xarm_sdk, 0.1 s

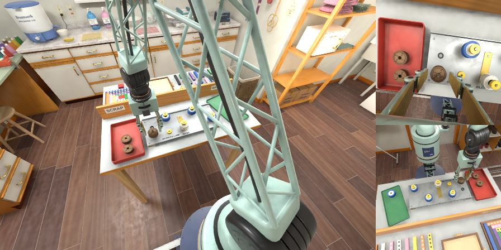R 605 205 67, 1 0 -100, 0 -100 0, 74. Camera 53 184 707, 61 -22 -76, -33 -94 0
arm.set_servo_cartesian([604.9, 205.0, 67.0, 179.9, -0.4, -0.2])
arm.set_gripper_position(357)

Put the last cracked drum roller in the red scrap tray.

arm.set_servo_cartesian([604.8, 205.0, 49.0, 179.9, 0.1, -0.2])
